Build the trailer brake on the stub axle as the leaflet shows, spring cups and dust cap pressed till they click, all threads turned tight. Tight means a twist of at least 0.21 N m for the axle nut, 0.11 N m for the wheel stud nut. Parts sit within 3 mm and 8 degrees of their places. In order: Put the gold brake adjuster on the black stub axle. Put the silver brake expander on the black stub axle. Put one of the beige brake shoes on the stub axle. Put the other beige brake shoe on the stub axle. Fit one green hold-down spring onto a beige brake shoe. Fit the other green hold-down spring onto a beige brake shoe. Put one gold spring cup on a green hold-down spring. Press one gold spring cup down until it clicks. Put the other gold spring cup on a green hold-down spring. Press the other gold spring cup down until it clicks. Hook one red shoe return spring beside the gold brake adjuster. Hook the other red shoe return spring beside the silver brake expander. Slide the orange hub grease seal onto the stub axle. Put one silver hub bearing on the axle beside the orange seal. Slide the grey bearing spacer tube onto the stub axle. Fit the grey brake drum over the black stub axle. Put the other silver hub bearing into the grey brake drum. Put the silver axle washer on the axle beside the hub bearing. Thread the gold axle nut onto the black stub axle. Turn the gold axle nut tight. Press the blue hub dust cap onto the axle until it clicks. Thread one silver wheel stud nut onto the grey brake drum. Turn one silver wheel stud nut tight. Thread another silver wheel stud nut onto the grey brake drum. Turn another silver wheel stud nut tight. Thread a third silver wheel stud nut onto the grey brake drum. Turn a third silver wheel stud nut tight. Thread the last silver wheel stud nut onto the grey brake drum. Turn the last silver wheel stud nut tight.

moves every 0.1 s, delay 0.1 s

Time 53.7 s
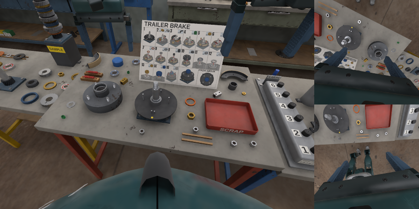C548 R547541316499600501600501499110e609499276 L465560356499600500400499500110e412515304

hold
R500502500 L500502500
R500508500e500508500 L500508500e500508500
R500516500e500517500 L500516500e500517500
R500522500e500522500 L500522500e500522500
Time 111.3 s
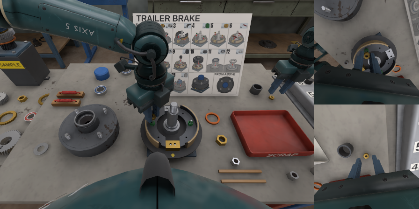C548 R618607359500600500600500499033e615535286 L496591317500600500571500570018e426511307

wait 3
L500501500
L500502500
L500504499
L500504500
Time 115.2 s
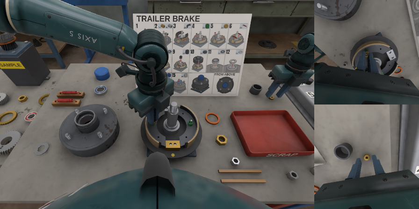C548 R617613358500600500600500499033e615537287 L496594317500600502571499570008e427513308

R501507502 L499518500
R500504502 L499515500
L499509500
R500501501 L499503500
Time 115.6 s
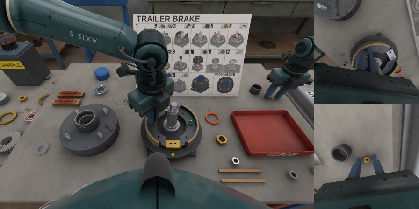C548 R617615359500600500600500499033e615538287 L496593317500600501571499570008e427512308

L499499500
L499497500
L500497500
hold
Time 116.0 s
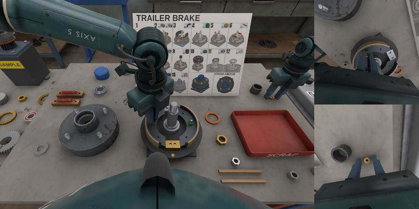C548 R617614358500600500600500499033e615538287 L496592317500600501571500570008e426512307

hold
R500500500500500499480 L500500500500500500515
hold
R500500500500500500500
hold
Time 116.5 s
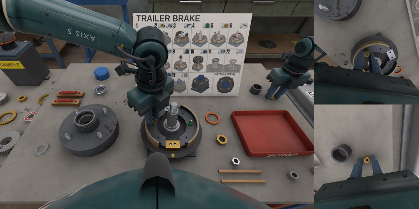C548 R617615358500600500600500499021e615538287 L496592317500600501571500570020e426512307

hold
hold
R500500500 L499499500
R499496500 L496497502
R497492498 L491495504500499500500
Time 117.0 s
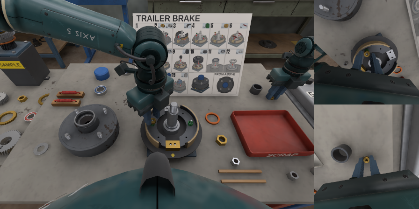C548 R617614358500600500600500499017e615538287 L496592317500600501571500570023e426512307

R488488494500497500500 L480496509499497500500
R478486490500494500500 L468499514499494501500
R466485484500490500500e508487490 L456501519498491502500
R456485479499485500500e507486489 L450503522498488502500
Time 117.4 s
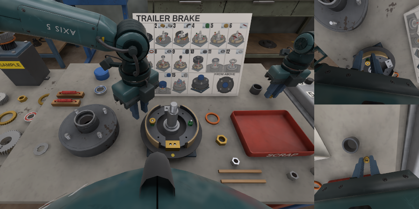C548 R610609355500600501600500505017e617535284 L485591322499600500567501575023e418512305

R449485476499480500500e505487491 L445505524497485502500
R446486475499477500500 L444506524496483502500
R445487473499474500500 L443507524496482502500
R445487473500473501500 L444507524496481502500e478507487
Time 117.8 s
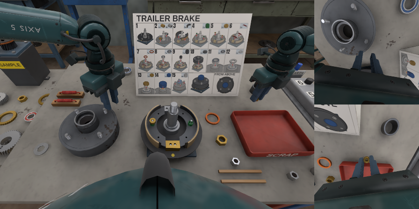C548 R587603344501600500593499536017e619529280 L460593332497600493547507588023e403515299

R444486474500472501500 L444507525496481502500
R445487475499472501500e488488512 L446507524496482502500
R445487475499472500500 L446508523496484501500
R445487474499473500500 L448508523497486501500
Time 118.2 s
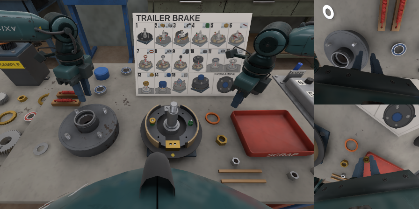C548 R563596333500600500570500572017e617525282 L435596343497599486520514597023e394519294

R445487474499475501500 L453507521497488501500
R447489475499478501500e475489521 L461507518498491501500
R453491478500482500500e474488520 L469507515499493500500
R460492482500486500500e476490517 L477508510499496500500
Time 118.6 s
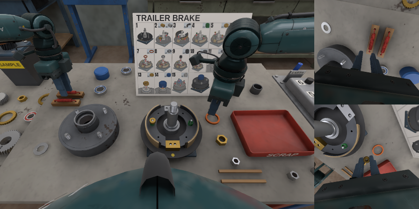C548 R539591322501600500539500592017e607521291 L416599351500598481503519598023e392524293

R468495485499491501500 L487508506
R476498488499494501500 L496507503
R485502493 L500504501
R493505497
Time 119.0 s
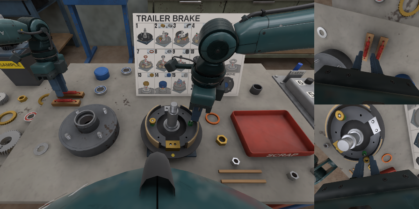C548 R526589316500600500527500596017e597518298 L411603354500598480501520598023e392527295

hold
L500500500
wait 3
R500501500
R499502499501500500500
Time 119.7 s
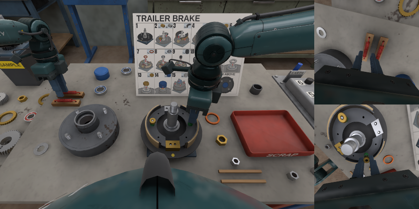C548 R525591315500600499527501596017e596519299 L411603354500598481501519598023e392527295

R499503499
R499504500
R500506500
R500507500
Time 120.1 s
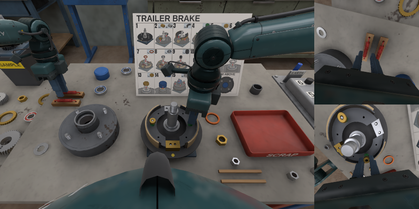C548 R525592315500600500527500596017e596519299 L411603354500598481501519598023e392527295

R500506500
R500504500
R500502500
hold
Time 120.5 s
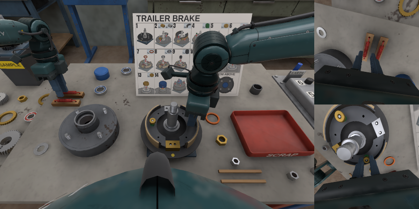C548 R525594315500600500527500596017e596520300 L411603354500598481501519598023e392527295

hold
R500501500500500500510
R500501500500500500507
hold
hold
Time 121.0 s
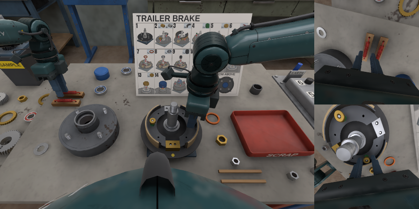C548 R525595315500600500527500596024e596520300 L411603354500598481501519598023e392527295

R500498500
R500496500
R500494500
R500494500
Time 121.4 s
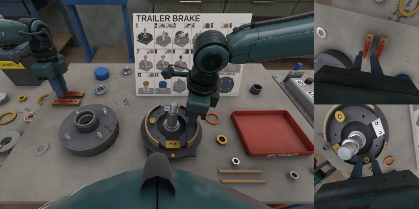C548 R525594315500600500527500596024e596520300 L411603354500598481501519598023e392527295

R500496500
hold
hold
R500500500500500500484
hold
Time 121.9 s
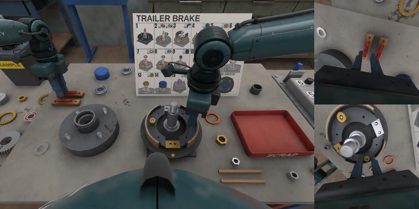C548 R525592315500600500527500596024e596519299 L411603354500598481501519598023e392527295

hold
hold
hold
R500502500 L499502499
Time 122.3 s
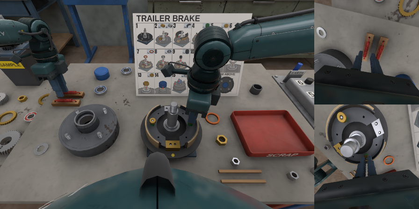C548 R525592315500600500527500596007e596519299 L411603354500598481501519598023e392527295

R500504500 L498505498
R500507500 L498509497
R500510500 L498513496
R500514500 L499514497
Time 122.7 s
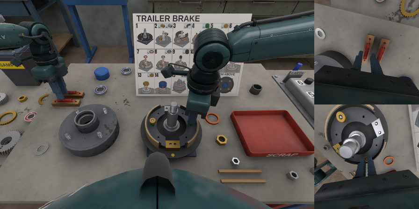C548 R525593315500600501527499596007e596520300 L410606353500598481501519598023e392528295

R500517500 L499512498
R500518500 L500509499
R500517500 L500506501
R500512500e499501501
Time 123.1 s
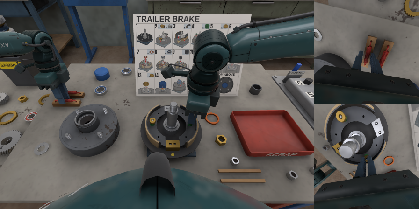C548 R525593316500600501527499596007e596521300 L410610352500598481501519598023e391530295

R500506500
R499501500
R499497500
R499496500
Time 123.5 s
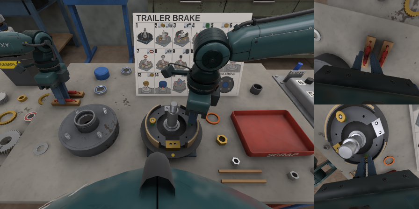C548 R525593315500600500527500596007e595519299 L410610351500598481501519598023e391530294

hold
hold
hold
R500500500500500500540 L500501500500499500485
R500500500500500500540
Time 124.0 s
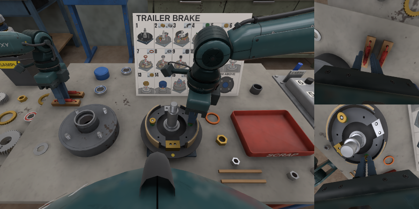C548 R525592315500600500527500596007e596519299 L410610351500598481501519598023e391530294

R500500500500500500540
R500500500500500500540
R500500500500500500538
hold
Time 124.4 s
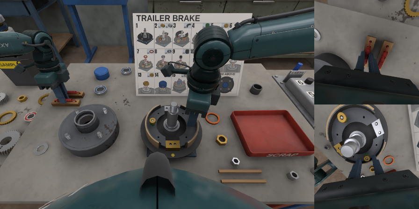C548 R525592315500600500527500596036e596519299 L410610351500598481500519598012e391530294

hold
hold
hold
hold
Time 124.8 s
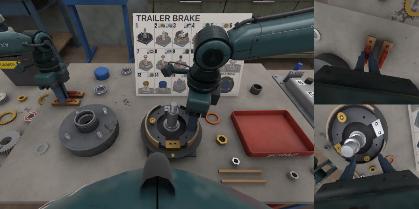C548 R525592315500600500527500596065e596519299 L410610351500598481500519598012e391530294

R502499500 L500497500
R505496500 L500492500
R513494501500503500500 L500483499500502500500
R523493502500508500500 L501472499500505500500
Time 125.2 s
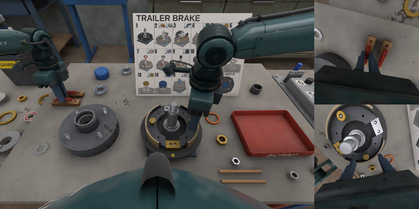C548 R527591315500600500527500596065e597518298 L410608351500598481501519598012e391530294

R535493503500516500500 L506463496500511500500
R546494504500524500500e535499470 L513458490500518500500
R552496505500531500500 L522461483500526500500
R556497505500537499500 L531467476500533500500
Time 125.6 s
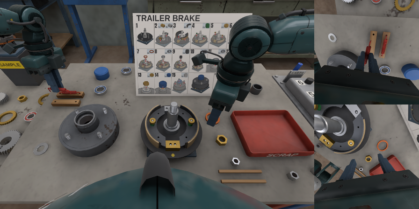C548 R544588317499600500554500584065e609518289 L414592348496598482522519596012e389523291

R556497505500537499500 L538477471500537501500
R554497505500536499500 L543487469500541500500
R551498504500532499500 L544494468499544500500
R544499504500525499500 L544498469499545500500
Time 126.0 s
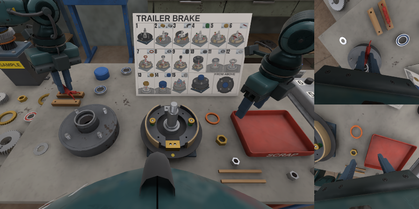C548 R570587319500600500593500538065e625525269 L434583334484598489577519560012e389516288

R536499503500518500500e511506479 L543500470500545500500e512491507
R528499502500511500500 L541501472500545499500e515491509
R520499502500506499500 L542501472499544499500e516493511
R512500502 L542502473499544500500e520494514
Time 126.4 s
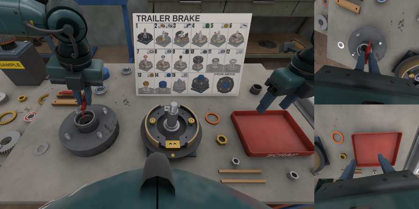C548 R582586320500600500598500519065e628527262 L450582323481598500598519504012e394513291

R507500501500500500500 L543502474500544500500e524494515
L546501475500544499500e528495516
L549501477499544499500e534496518
L553501480499544500500
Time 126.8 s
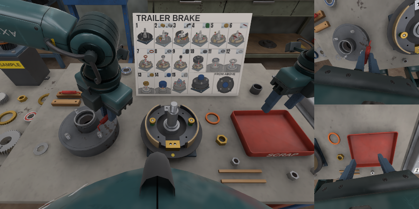C548 R585586320500600500598500518065e629528260 L471583311484598512578520441012e405510298

L556501486500542500500
R500500500 L559501492499540499500
L556504498499534499500
L548508502500527499500e539507510
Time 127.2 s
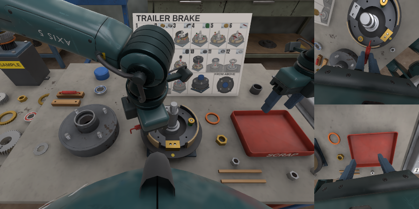C548 R585586320500600500598500518065e629528260 L496583305494598518528519406012e425510306

L536513502500520499500
L523518502500514499500
L512518502500508499500
L504513502
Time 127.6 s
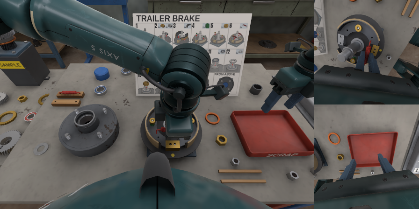C548 R585586320500600500598500519065e629528260 L510590306500598519500519402012e439514310

L501507501
hold
hold
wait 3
L500501500501500500500
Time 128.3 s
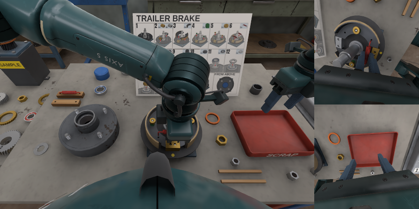C548 R585586320500600500598500519065e629528260 L510593306500598519500519402012e440517310

L500503500
L501504500501500500500
L500505500
L500507500
